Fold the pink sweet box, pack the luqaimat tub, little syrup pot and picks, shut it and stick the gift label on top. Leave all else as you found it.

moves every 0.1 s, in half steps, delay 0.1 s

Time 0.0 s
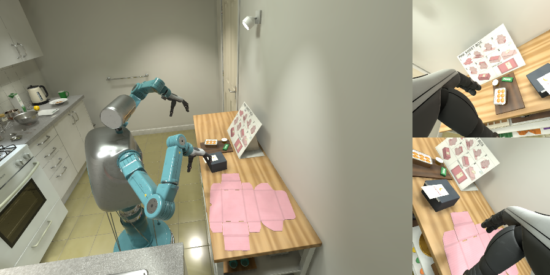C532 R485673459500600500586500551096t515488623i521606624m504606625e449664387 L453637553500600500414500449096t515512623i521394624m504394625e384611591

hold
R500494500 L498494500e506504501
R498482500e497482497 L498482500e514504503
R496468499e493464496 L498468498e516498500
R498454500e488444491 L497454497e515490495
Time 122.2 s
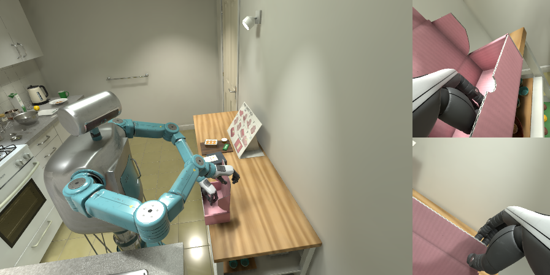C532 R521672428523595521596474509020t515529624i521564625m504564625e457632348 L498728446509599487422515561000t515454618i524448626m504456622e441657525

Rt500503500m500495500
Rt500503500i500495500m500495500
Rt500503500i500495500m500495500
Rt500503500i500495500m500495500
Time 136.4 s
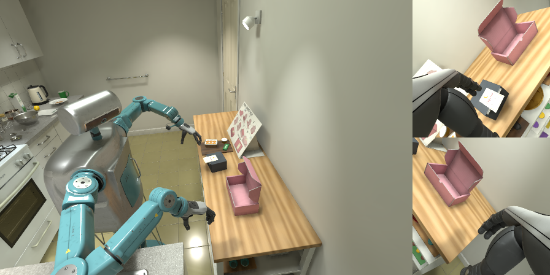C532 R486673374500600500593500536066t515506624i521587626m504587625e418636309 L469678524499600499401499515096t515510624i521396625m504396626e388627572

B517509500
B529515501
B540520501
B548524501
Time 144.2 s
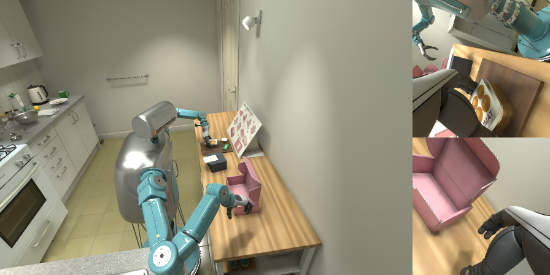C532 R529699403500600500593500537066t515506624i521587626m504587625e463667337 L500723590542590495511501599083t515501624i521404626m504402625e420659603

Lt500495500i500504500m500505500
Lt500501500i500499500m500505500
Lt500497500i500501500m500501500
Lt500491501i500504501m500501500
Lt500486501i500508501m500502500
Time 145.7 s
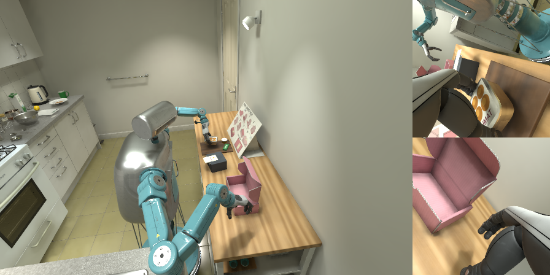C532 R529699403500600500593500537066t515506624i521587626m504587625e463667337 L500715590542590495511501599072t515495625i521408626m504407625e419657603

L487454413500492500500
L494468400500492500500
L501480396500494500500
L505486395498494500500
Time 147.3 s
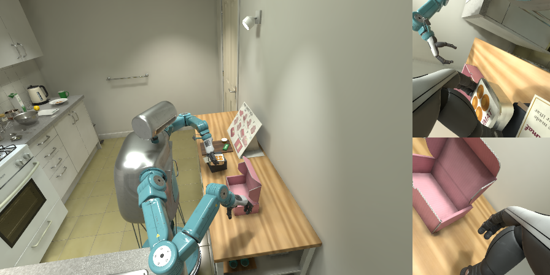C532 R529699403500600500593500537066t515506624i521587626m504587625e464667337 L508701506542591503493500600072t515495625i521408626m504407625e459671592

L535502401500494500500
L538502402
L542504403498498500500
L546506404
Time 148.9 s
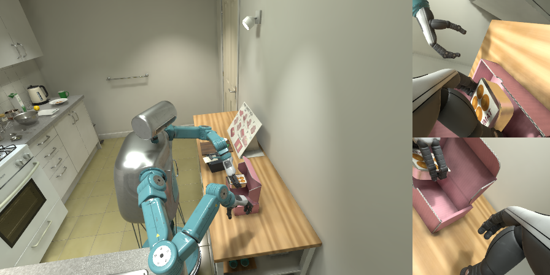C532 R529699403500600500593500537066t515506624i521587626m504587625e463666337 L536708464542591504489500599072t516495625i521408626m504407625e491678552

L510560502
L504552501
L502544500
L500534500
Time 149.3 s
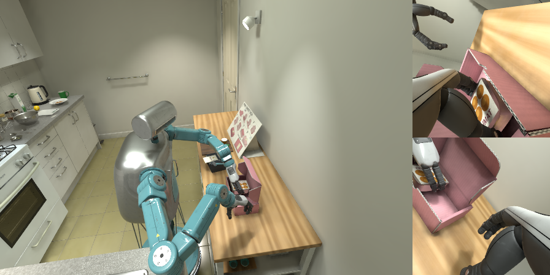C532 R529699403500600500593500537066t515506624i521587626m504587625e463666337 L539720464542591504489501599072t516495625i521408626m504407625e489684551

L500522500
L500510500
hold
hold
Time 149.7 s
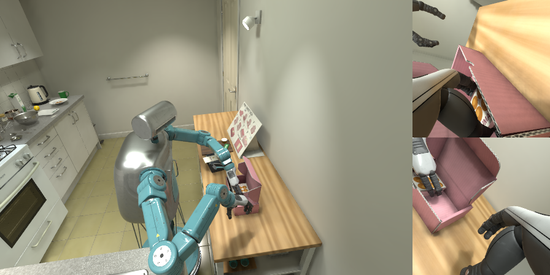C532 R529699403500600500593500537066t515506624i521587626m504587625e463666337 L539726464542591504489501599072t515495625i521408626m504407625e488687551

hold
Lt500493500i499505500m501503500
Lt500498500i500502500m500501500
Lt500501500i500499500m500499500
Lt500501500i500498500m500498500
L500500500t500501500i500498500m500498500
Lt500502500i500498500m500497500
Lt500506500i500495500m500496500
Lt500508500i500493500m500497500
Lt500505500i500495500
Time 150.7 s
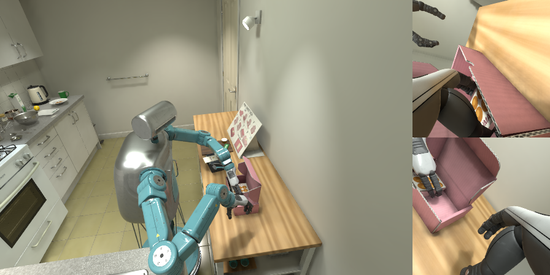C532 R529699403500600500593500537066t515506624i521587626m504587625e463666337 L539726464542591504489501599081t515500625i521404626m504403625e488687551

Li500499500
Li500502500
hold
L500496500
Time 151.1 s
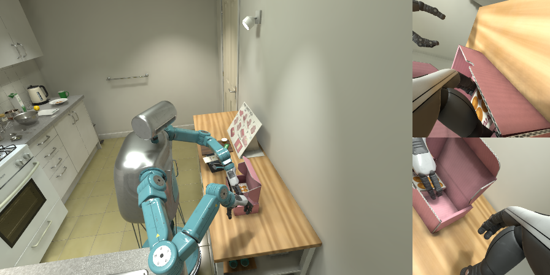C532 R529699403500600500593500537066t515506624i521587626m504587625e463666337 L539726464542591504489501599089t515505625i521400626m504402625e488687551

L500474500i500501500
L498448500
L494426499
L482418498
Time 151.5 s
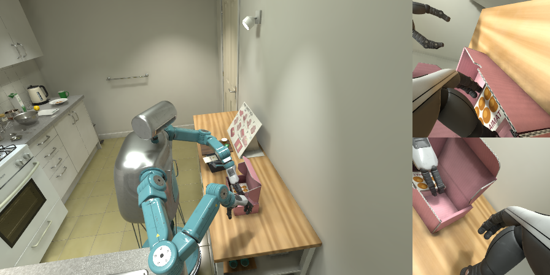C532 R529699403500600500593500537066t515506624i521587626m504587625e463666337 L539720464542590504489501599088t515504625i521402626m504402625e489684551

L454426494
L432444493e506470510
L450468495
hold
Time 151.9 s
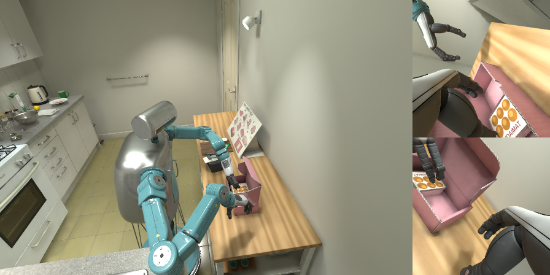C532 R529699403500600500593500537066t515506624i521587626m504587625e463666337 L530705463542590504489501599088t515504625i521402626m504402625e491677553

hold
hold
hold
Lt500501500i499499500m500506499
Lt500503499i497496499m500528492
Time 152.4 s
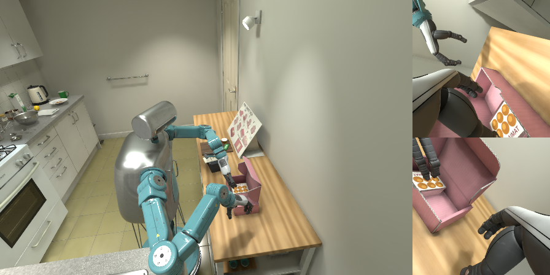C532 R529699403500600500593500537066t515506624i521587626m504587625e463666337 L528704463542591504489501599088t515504625i521402626m504402625e492676553

Lt500506499i495494499m501548472
Lt500507498i495494498m502545455
Lt500505499m503526460
Lm501508480
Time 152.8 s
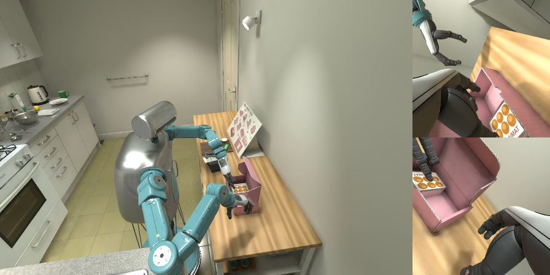C532 R529699403500600500593500537066t515506624i521587626m504587625e463666337 L528704463542591504489501599073t515510624i517396624m505449599e492676553

Lm500502493
Lm500500496
L494498507t500497501i500504501
L475496539t500492501i500509501
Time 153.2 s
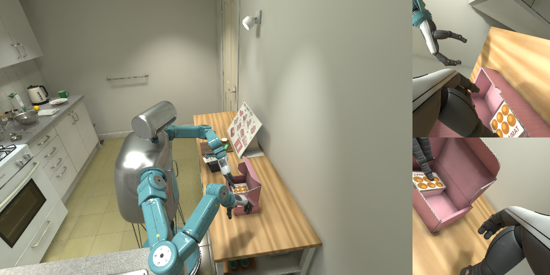C532 R529699403500600500593500537066t515506624i521587626m504587625e463666337 L528704463542591504489501599071t515512623i515396624m506457576e492676553

L456492576t500489501i500512500
L451492600500496502500t500488500i500507499
L458492603497492505500t500489500i500504498
L469492602492482510500t500494500i500500499
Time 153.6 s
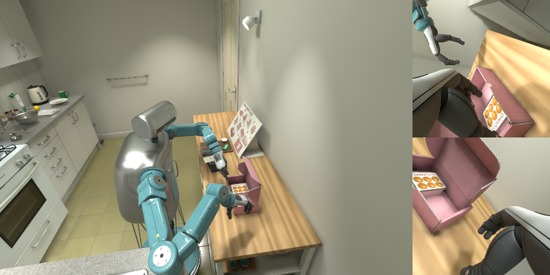C532 R529699403500600500593500537066t515506624i521587626m504587625e463666337 L520702477542591504488501599053t515501624i515410626m506456574e485676566

L478492600486474515500t500496500i500503500
L484492599484470517500t500489500i500511500m500500498
L490492600483470519500t500496500i500504500m500500499
L491494603483470519500t500501500i500499500m500500501
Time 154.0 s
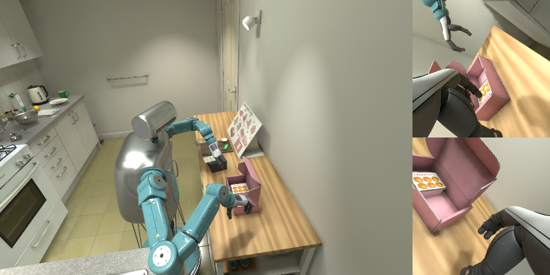C532 R529699403500600500593500537066t515506624i521587626m504587625e463666337 L515701498533594502471508595043t515493624i515414625m506456574e468675585

L495494605484468517500m500500501
L497494606484468517500
L501494607483470519500
L504496608483470519500
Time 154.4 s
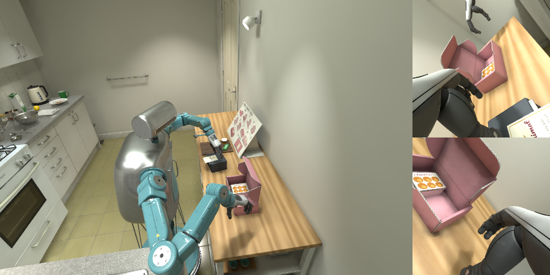C532 R529699403500600500593500537066t515506624i521587626m504587625e463666337 L513699520521598496448514584044t515493624i515413625m506456574e447670597

L506498608484470517500
L509500607486470517500
L510500603486468517500
L512500601484468517500
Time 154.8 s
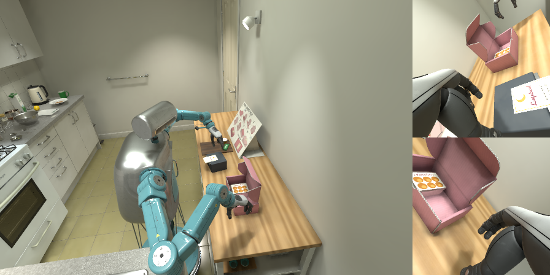C532 R529699403500600500593500537066t515506624i521587626m504587625e463666337 L514699543509599487429516569044t515494624i515413625m506456574e432664602

L514502600484470517500
L515504598484470517500
L516506594484470517500
L515508587484470517500
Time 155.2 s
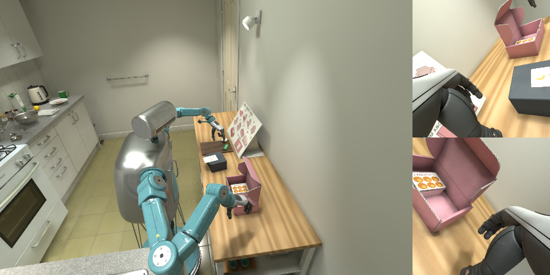C532 R529699403500600500593500537066t515506624i521587626m504587625e463666337 L516699564501597476414513549044t515494624i515413625m506456574e426661603

L516508582486468517500
L520510574486468517500
L519512570484470517500
L520516564484470517500e525508497
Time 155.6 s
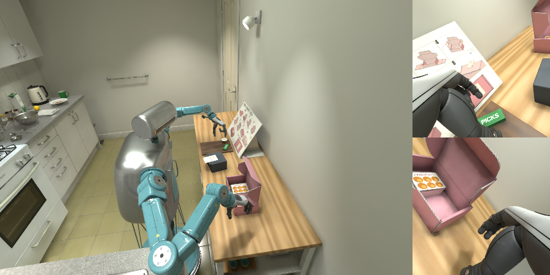C532 R529699403500600500593500537066t515506624i521587626m504587625e463666337 L520700581496593464404506526044t515494624i515413625m506456574e428662602

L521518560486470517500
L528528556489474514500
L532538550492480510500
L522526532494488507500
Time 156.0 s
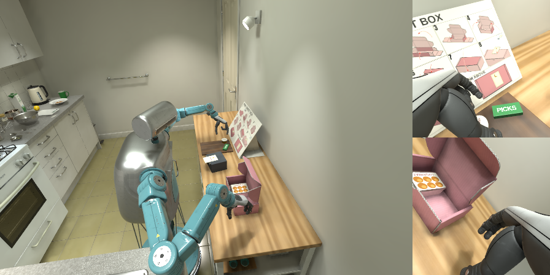C532 R529699403500600500593500537066t515506624i521587626m504587625e464667337 L525704594493588452400496506044t515494624i515413625m506456574e435665601

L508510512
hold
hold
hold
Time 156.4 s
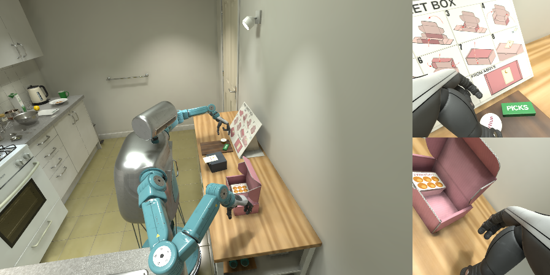C532 R529699403500600500593500537066t515506624i521587626m504587625e464667337 L527708598493586450400492500044t515494624i515413625m506456574e440667600

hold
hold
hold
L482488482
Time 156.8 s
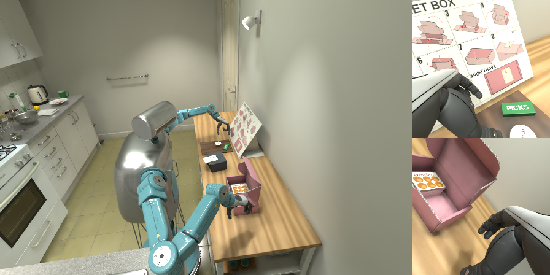C532 R529699403500600500593500537066t515506624i521587626m504587625e464667337 L527708598493586450400493500044t515494624i515413625m506456574e439667600

L463480463
L453494455
L455514455
L472516471
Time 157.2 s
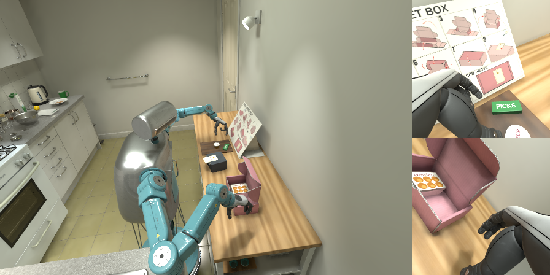C532 R529699403500600500593500537066t515506624i521587626m504587625e464667337 L521706592494587450400493500044t515494624i515413625m506456574e430664602

hold
hold
hold
L477500476
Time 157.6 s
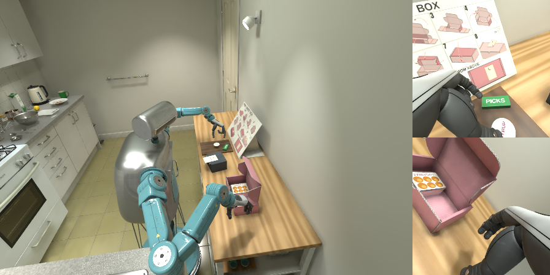C532 R529699403500600500593500537066t515506624i521587626m504587625e464667337 L517708588493586450400493500044t515494624i515413625m506456574e426662603

L457500455
L465498465
L487500487
hold
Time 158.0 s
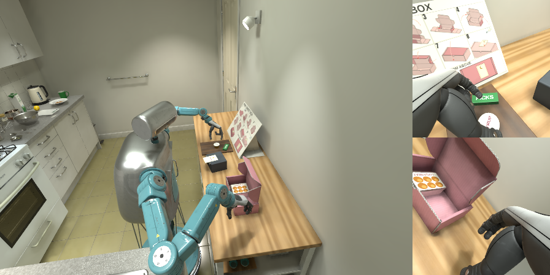C532 R529699403500600500593500537066t515506624i521587626m504587625e464667337 L511708582494587450400493500044t515494624i515413625m506456574e419657603

hold
L500526500
L500552500
L500560500
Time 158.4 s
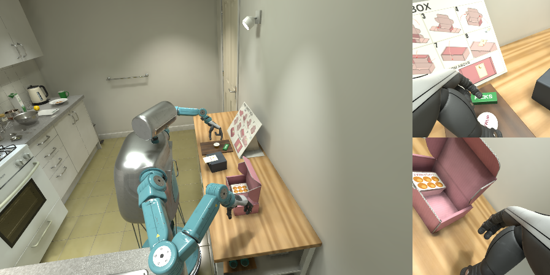C532 R529699403500600500593500537066t515506624i521587626m504587625e464667337 L511710582493586450400493500044t515494624i515413625m506456574e419658603

L500552500
L500542500
L500532500
L500518502
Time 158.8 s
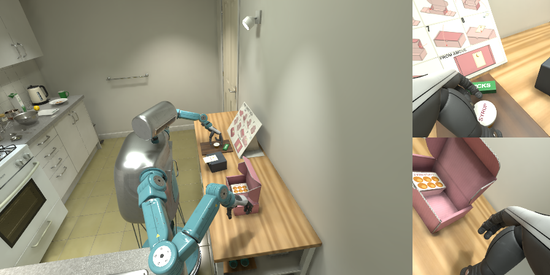C532 R529699403500600500593500537066t515506624i521587626m504587625e464667337 L511721582493586450400493501044t515494624i515413625m506456574e421660603

hold
hold
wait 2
Lt500496500i500503500
Lt500494500i500505500
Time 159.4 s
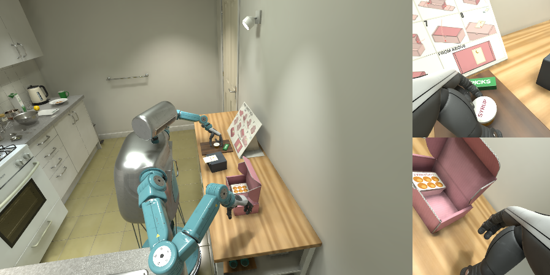C532 R529699403500600500593500537066t515506624i521587626m504587625e464667337 L511723582493586450400493500044t515494624i515413625m506456574e422661603

Li500505500
Lt500496500i500505500
Lt500497500i500505500
Lt500497500i500505500
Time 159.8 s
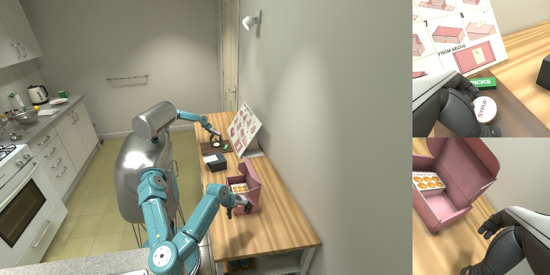C532 R529699403500600500593500537066t515506624i521587626m504587625e464667337 L511723582493586450400493500035t515488624i515419625m506456574e422661603

Lt500497500i500505500
Lt500496500i500505500
Lt500496500i500505500
Lt500496500i500505500
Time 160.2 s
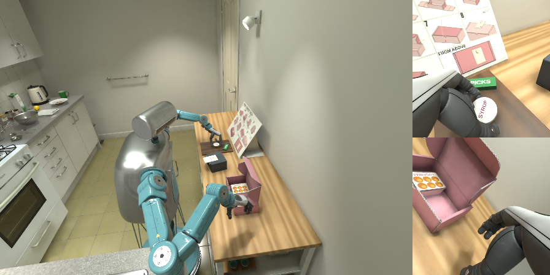C532 R529699403500600500593500537066t515506624i521587626m504587625e464667337 L511723582493586450400493500028t515484624i515425625m506456574e422661603

Lt500496500i500505500
Lt500498500i500502500
Lt500494499i500506499m500500498
Lt501489498i501510497m500500497
Lt501488498i501511497m500500497
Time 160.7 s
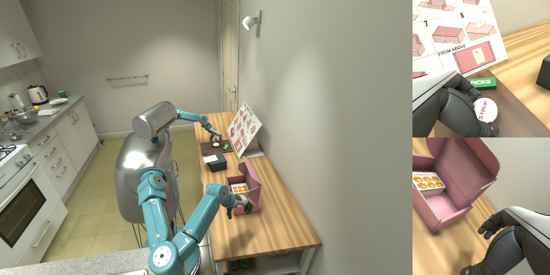C532 R529699403500600500593500537066t515506624i521587626m504587625e464667337 L511723582493586450400493500025t515482624i515428626m506456574e422661603

Lt501488498i502513497m500500497
Li501512498m500500497
Lm500500497
Lm500500497
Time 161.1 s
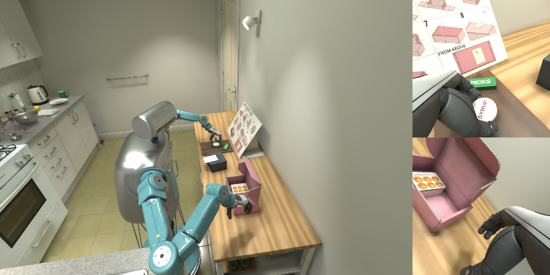C532 R529699403500600500593500537066t515506624i521587626m504587625e464667337 L511723582493586450400493500023t515480624i515429625m506456569e422661603

L500498500
L500486500m500500497
L500472500
L500456500m500500497
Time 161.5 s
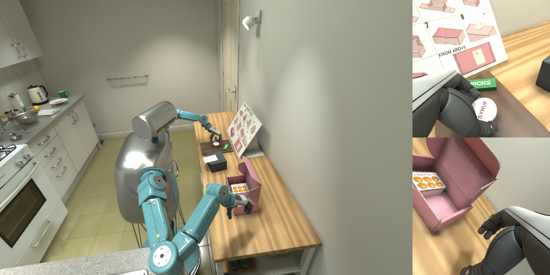C532 R529699403500600500593500537066t515506624i521587626m504587625e464667337 L511721582493586450400493500023t515480624i515429625m506456566e422661603

L499444494
L489440465500504500500
L479444432500506500500t500489498m500499499
L480456407500508500500
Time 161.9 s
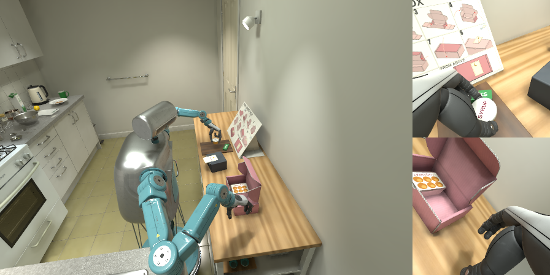C532 R529699403500600500593500537066t515506624i521587626m504587625e464667337 L510710577493586450400493502023t515480624i515429625m506456564e419657603

L488470397500508500500
L496480392498508500500
R500500500 L498484391498508500500
L500488389498508500500
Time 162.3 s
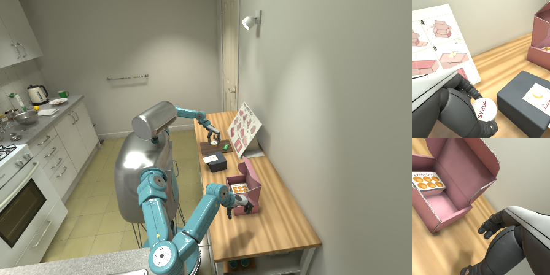C532 R529699403500600500593500537066t515506624i521587626m504587625e464667337 L507704555490587451401493508023t515480624i515429625m506455563e418656602

L502490390500506500500
L504492390500506500500e564538496
L507494389498506500500
L509494389498506500500
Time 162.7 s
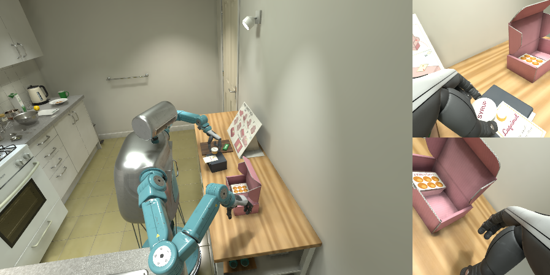C532 R529699403500600500593500537066t515506624i521587626m504587625e463667337 L507702531488587452401493513023t515480624i515429625m506455563e429663602

L510498392
L512498392500504500500
L512498390500506500500
L514498390500506500500
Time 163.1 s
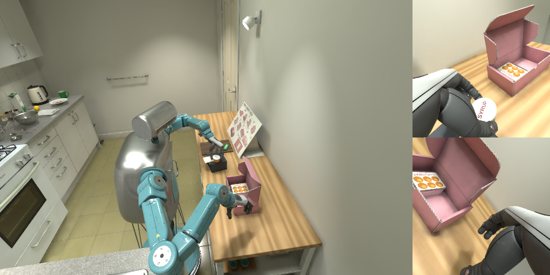C532 R529699403500600500593500537066t515506624i521587626m504587625e464667337 L509701508486587452402493517023t515480624i515429625m506455563e449673596

L516500391498506500500
L518500391498506500500
L520500392500506500500
L524502393500504500500e578508409
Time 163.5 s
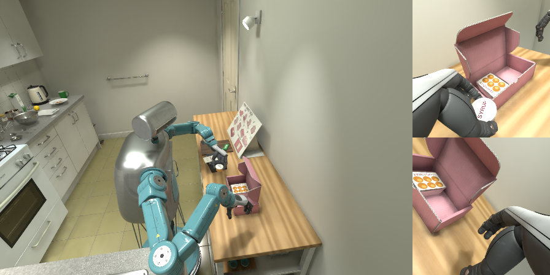C532 R529699403500600500593500537066t515506624i521587626m504587625e464667337 L513701484483586452403493521023t515480624i515429625m506455563e471681581

L526502393500504500500e568502409
L530502394500506500500e558502405
L534504395498506500500e550502405
L537506398
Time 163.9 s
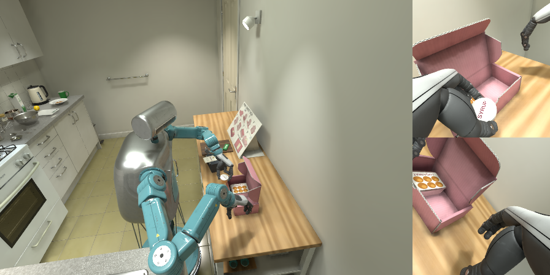C532 R529699403500600500593500537066t515506624i521587626m504587625e463666337 L519702461481586454404492525023t515480624i515429625m506455563e486682561

L543506401
L551506403500500498500
L553506411
L535504446
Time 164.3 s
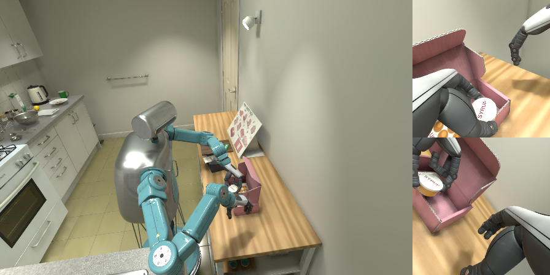C532 R529699403500600500593500537066t515506624i521587626m504587625e463666337 L528703440481587454404492526023t515480624i515429625m506455563e494681539

L514502483
hold
L502500502498500500500
Lt499490498i502513497
